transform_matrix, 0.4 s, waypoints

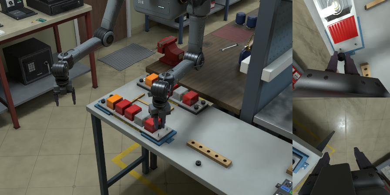R 540 -246 62, 0 0 -100, 73 -68 0, 80. L 423 299 91, 0 0 -100, -81 58 0, 24. Base. Camera 1496 1072 1154, -65 -51 -56, -62 79 -1
right matrix: 0.679 0.734 0.001 0.540 0.734 -0.679 -0.005 -0.246 -0.003 0.004 -1.000 0.062; gripper: 0.080
left matrix: -0.580 -0.815 0.002 0.423 -0.815 0.580 -0.002 0.299 0.001 -0.003 -1.000 0.091; gripper: 0.024
base: 0.000 0.000 0.000

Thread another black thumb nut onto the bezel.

right matrix: 0.679 0.734 0.002 0.541 0.734 -0.679 -0.004 -0.245 -0.002 0.004 -1.000 0.063
left matrix: -0.586 -0.810 0.003 0.423 -0.810 0.586 -0.002 0.296 -0.001 -0.004 -1.000 0.087; gripper: 0.019
